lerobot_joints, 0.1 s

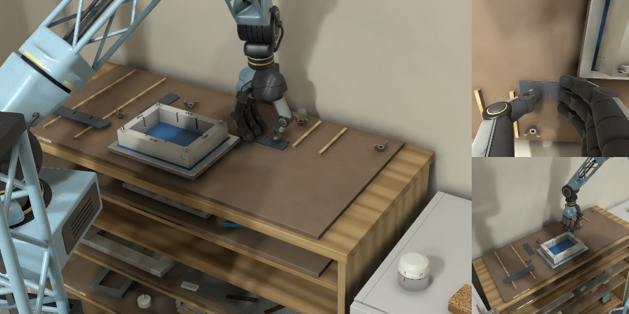R joints 40 52 24 94 -31 40 -70, 715 -286 39, 0 -1 -100, 34 94 0, 29, tips 0 -28 175, 30 25 178, 0 25 178, -30 25 178. Torso joints 630. Camera -851 -687 1010, 80 25 -54, 25 -97 -6
{"j1.pos": 40.4, "j2.pos": 52.2, "j3.pos": 24.2, "j4.pos": 94.4, "j5.pos": -30.7, "j6.pos": 40.0, "j7.pos": -70.4, "grip.pos": 19, "thumb_x.pos": 0.0, "thumb_y.pos": -27.6, "thumb_z.pos": 175.4, "index_x.pos": 30.3, "index_y.pos": 24.7, "index_z.pos": 177.9, "middle_x.pos": 0.0, "middle_y.pos": 24.8, "middle_z.pos": 177.7, "ring_x.pos": -30.3, "ring_y.pos": 25.4, "ring_z.pos": 177.8, "t1.pos": 630.0}

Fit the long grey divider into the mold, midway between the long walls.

{"j1.pos": 41.7, "j2.pos": 51.3, "j3.pos": 23.8, "j4.pos": 96.7, "j5.pos": -31.0, "j6.pos": 38.8, "j7.pos": -71.0, "grip.pos": 19, "thumb_x.pos": 0.0, "thumb_y.pos": -27.9, "thumb_z.pos": 175.7, "index_x.pos": 30.3, "index_y.pos": 24.7, "index_z.pos": 177.9, "middle_x.pos": 0.0, "middle_y.pos": 24.3, "middle_z.pos": 178.0, "ring_x.pos": -30.3, "ring_y.pos": 26.1, "ring_z.pos": 177.8, "t1.pos": 629.8}
